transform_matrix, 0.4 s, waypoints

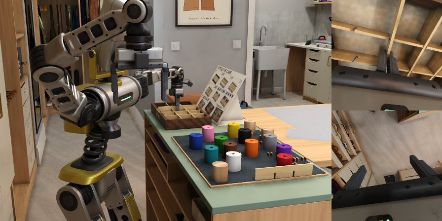R 379 -413 390, 0 0 -100, 81 59 0, 110. L 18 780 56, 1 -1 -100, 58 -81 1, 4. Base. Camera 816 -1290 602, -38 89 -24, 92 39 -1
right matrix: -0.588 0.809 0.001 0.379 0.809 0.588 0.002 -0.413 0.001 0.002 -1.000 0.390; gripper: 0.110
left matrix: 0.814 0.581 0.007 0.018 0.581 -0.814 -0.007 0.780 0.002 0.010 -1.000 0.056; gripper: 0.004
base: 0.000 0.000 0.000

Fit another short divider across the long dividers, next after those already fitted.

left matrix: 0.814 0.581 0.009 0.018 0.581 -0.814 -0.006 0.780 0.004 0.010 -1.000 0.041; gripper: 0.000
